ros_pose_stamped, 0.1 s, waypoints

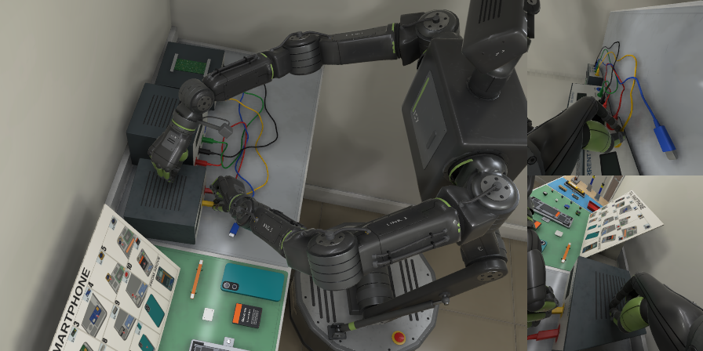R 646 -24 118, 4 5 -100, 61 79 6, 0, tips 11 41 121, 17 50 123, 7 45 63, -10 43 56, -22 42 51. L 537 7 46, 57 -14 -81, 18 98 -4, 0, tips 19 -38 125, 17 -53 126, 6 -45 62, -10 -42 56, -22 -41 51. Base. Camera 562 751 1345, -10 -53 -84, -100 5 8
right_pose: {position: {x: 0.6462, y: -0.0235, z: 0.1176}, orientation: {x: 0.324, y: 0.946, z: 0.029, w: 0.013}}
right_gripper: {position: 0.0000}
right_thumb: {thumb_x: 0.0109, thumb_y: 0.0405, thumb_z: 0.1213}
right_index: {index_x: 0.0171, index_y: 0.0502, index_z: 0.1232}
right_middle: {middle_x: 0.0067, middle_y: 0.0454, middle_z: 0.0626}
right_ring: {ring_x: -0.0101, ring_y: 0.0430, ring_z: 0.0560}
right_little: {little_x: -0.0217, little_y: 0.0417, little_z: 0.0506}
left_pose: {position: {x: 0.5372, y: 0.0073, z: 0.0462}, orientation: {x: 0.078, y: 0.948, z: -0.047, w: 0.304}}
left_gripper: {position: 0.0000}
left_thumb: {thumb_x: 0.0190, thumb_y: -0.0380, thumb_z: 0.1251}
left_index: {index_x: 0.0174, index_y: -0.0533, index_z: 0.1257}
left_middle: {middle_x: 0.0065, middle_y: -0.0450, middle_z: 0.0624}
left_ring: {ring_x: -0.0104, ring_y: -0.0424, ring_z: 0.0558}
left_little: {little_x: -0.0219, little_y: -0.0414, little_z: 0.0507}
base: {forward: 0.0000, left: 0.0000, turn_left: 0.000}

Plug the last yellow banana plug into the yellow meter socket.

right_pose: {position: {x: 0.6442, y: -0.0236, z: 0.0936}, orientation: {x: 0.323, y: 0.946, z: 0.022, w: 0.005}}
right_thumb: {thumb_x: 0.0160, thumb_y: 0.0427, thumb_z: 0.1223}
right_index: {index_x: 0.0173, index_y: 0.0485, index_z: 0.1224}
right_middle: {middle_x: 0.0067, middle_y: 0.0451, middle_z: 0.0631}
right_ring: {ring_x: -0.0102, ring_y: 0.0426, ring_z: 0.0560}
right_little: {little_x: -0.0211, little_y: 0.0410, little_z: 0.0521}
left_pose: {position: {x: 0.5393, y: 0.0092, z: 0.0442}, orientation: {x: 0.077, y: 0.947, z: -0.042, w: 0.309}}
left_thumb: {thumb_x: 0.0161, thumb_y: -0.0483, thumb_z: 0.1219}
left_index: {index_x: 0.0185, index_y: -0.0438, index_z: 0.1223}
left_middle: {middle_x: 0.0065, middle_y: -0.0450, middle_z: 0.0623}
left_ring: {ring_x: -0.0105, ring_y: -0.0421, ring_z: 0.0560}
left_little: {little_x: -0.0211, little_y: -0.0405, little_z: 0.0513}
base: {forward: 0.0001, left: 0.0000, turn_left: 0.000}
